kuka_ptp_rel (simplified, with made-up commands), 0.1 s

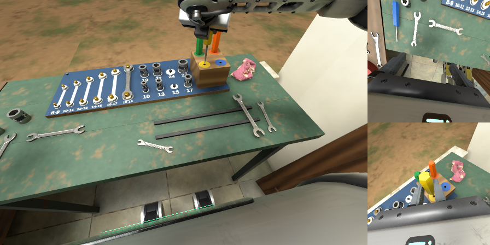R joints 103 34 -94 110 -133 103 -80, 539 -182 218, 71 -41 -57, -50 -86 0, 23. L joints 110 85 -82 111 103 -115 30, 328 406 216, 0 0 -100, 0 -100 0, 110. Torso joints 326. Base. Head -12 55. Camera 111 -15 388, 56 -12 -82, -21 -98 0

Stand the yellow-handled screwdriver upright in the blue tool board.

R: PTP_REL {A1 -0.23, A2 0.04, A3 -0.18, A4 0.15, A5 -0.23, A6 -0.07, A7 0.25}
R: GRIP(0.0)
